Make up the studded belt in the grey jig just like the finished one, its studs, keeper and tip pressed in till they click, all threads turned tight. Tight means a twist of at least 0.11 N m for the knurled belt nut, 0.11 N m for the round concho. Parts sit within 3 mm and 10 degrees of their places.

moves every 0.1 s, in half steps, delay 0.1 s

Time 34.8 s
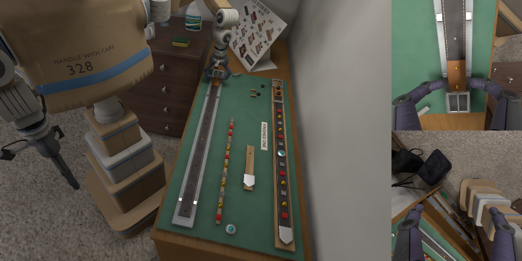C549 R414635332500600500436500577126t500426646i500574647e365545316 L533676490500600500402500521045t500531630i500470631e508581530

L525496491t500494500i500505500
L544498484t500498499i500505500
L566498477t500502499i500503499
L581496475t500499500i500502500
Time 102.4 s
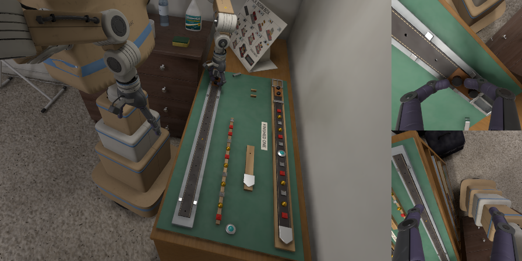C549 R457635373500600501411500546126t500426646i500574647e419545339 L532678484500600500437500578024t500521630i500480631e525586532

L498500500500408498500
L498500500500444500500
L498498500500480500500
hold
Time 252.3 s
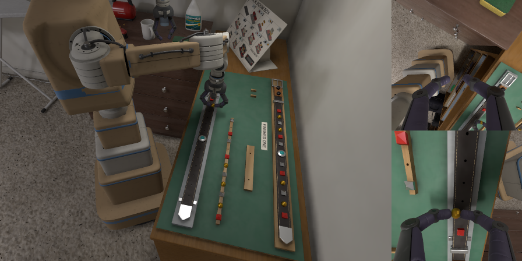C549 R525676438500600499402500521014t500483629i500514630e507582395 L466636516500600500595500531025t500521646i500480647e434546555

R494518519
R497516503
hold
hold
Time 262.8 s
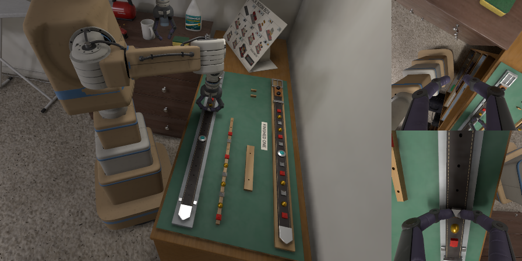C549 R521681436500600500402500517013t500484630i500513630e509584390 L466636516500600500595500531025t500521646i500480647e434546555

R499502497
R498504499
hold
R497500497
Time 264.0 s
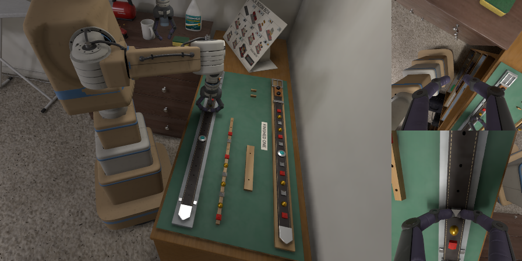C549 R521682436500600500401500515013t500484630i500514631e509584390 L466636516500600500595500531025t500521646i500480647e434546555

Rt500495500i500505500
Rt500494500i500507500
Rt500497500i500505500
hold
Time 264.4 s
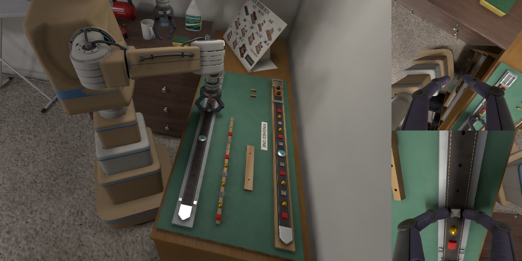C549 R521682436500600500401500515025t500478630i500519631e509584391 L466636516500600500595500531025t500521646i500480647e434546555

R499498497i500502500
hold
R499496497
R499488497
R500476494
R500470481
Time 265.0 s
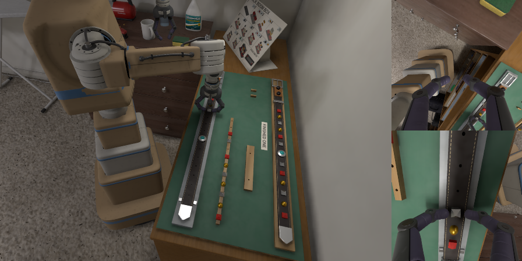C549 R521681436500600500401500515027t500478630i500521630e509584390 L466636516500600500595500531025t500521646i500480647e434546555

R503470463
R509480440i500499500
R513492420
R515498406499502502500
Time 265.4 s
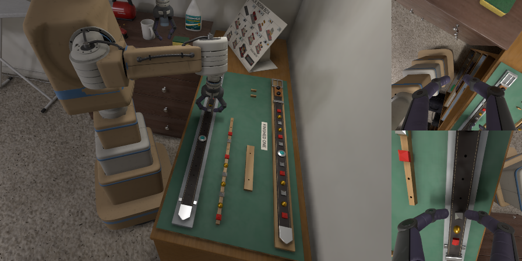C549 R522676428501600500401501515027t500478630i500521631e510580382 L466636516500600500595500531025t500521646i500480647e434546555

R516498398499504502500
R517498396
R517498396500502500500e492490415
R518498399500504500500e484492426
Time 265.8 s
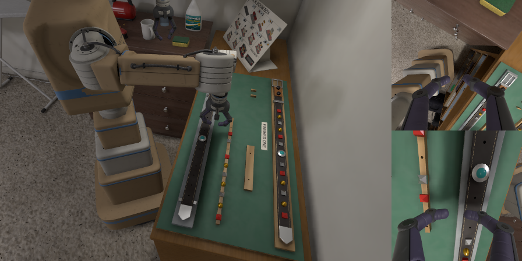C549 R526676407500600500401500517026t500478630i500521630e511579363 L466636516500600500595500531025t500521646i500480647e434546555

R517498401e482496427
R517498396498502499500e478494430
R515498400498502499500
R517498407
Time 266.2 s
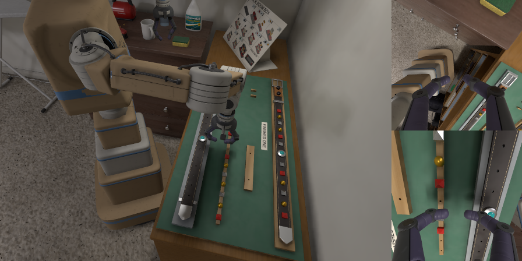C549 R530676384500600500402500519026t500478630i500521630e506577345 L466636516500600500595500531025t500521646i500480647e434546555

R512504416500502500500
R510518436
R505532459
R502530480e501528498
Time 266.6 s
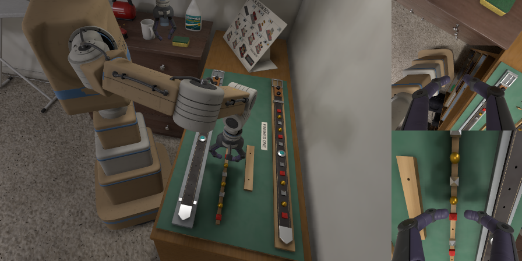C549 R534678366500600501402499520026t500478630i500521630e501578334 L466635516500600500595500531025t500521646i500480647e435546555

R500520494e503522503
R496510499e501514503
hold
hold
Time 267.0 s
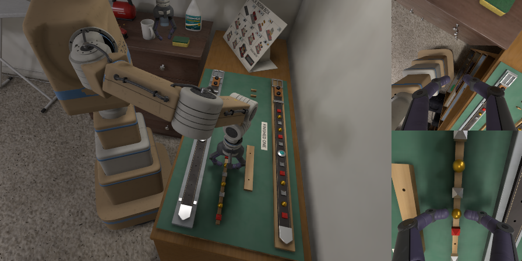C549 R534684364500600501402500520026t500478630i500521630e501582334 L467635516500600500595500531025t500521646i500480647e434546555

hold
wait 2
R497496503
R496496505
hold
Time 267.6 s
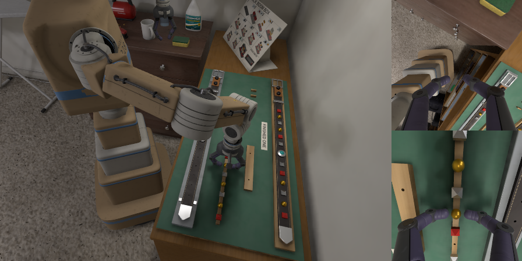C549 R534684364500600500402500520026t500478630i500521630e501583334 L466635516500600500595500531025t500521646i500480647e434546555

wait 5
Rt500505500i500495500
R500496500498502499500
Ri500495500
Rt500503500i500495500
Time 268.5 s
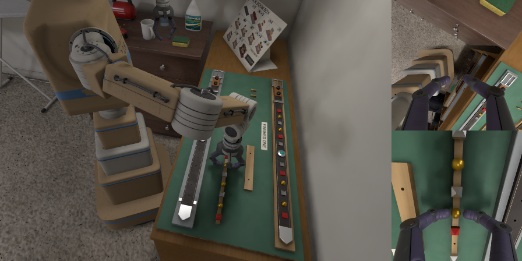C549 R534684364500600500402500521019t500482630i500517630e501583334 L466635516500600500595500531025t500521646i500480647e434546555

Ri500495500
Rt500499499i500499499
Rt500500498i500496497
Rt500501498
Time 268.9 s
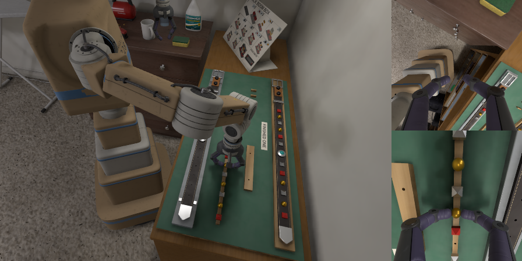C549 R534684364500600500402500521016t500482630i500515631e501583334 L466635516500600500595500531025t500521646i500480647e434546555

Rt500504499i500495498
hold
hold
hold
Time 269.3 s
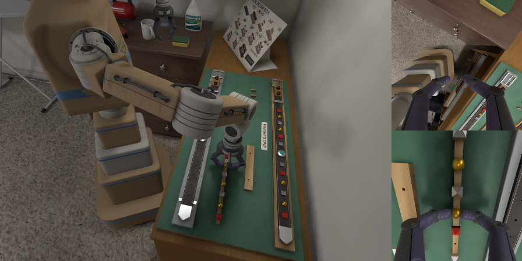C549 R534684364500600500402500521014t500483629i500514630e501583334 L466635516500600500595500531025t500521646i500480647e434546555

R497496501
R497488503
R496476505
R492464518
R488458536
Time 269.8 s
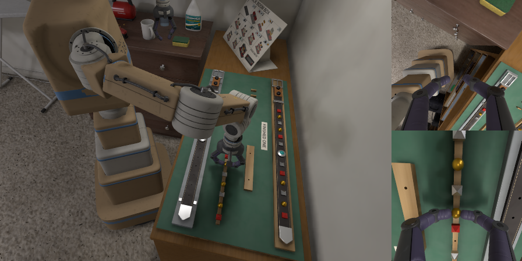C549 R534682364500600500402500521014t500483630i500514630e501581334 L466635516500600500595500531025t500521646i500480647e434546555

R483472560
R479488579
R476496595
R474496599
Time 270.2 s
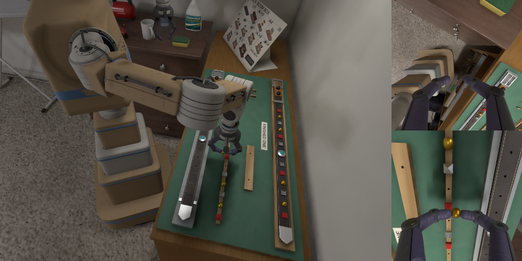C549 R531676376500600499402500521014t500483630i500514630e504579339 L466635516500600500595500531025t500521646i500480647e434546555

R473496598e526500576
R472496600e524502581
R473498598e517506583
R473498598502500501500e513506584
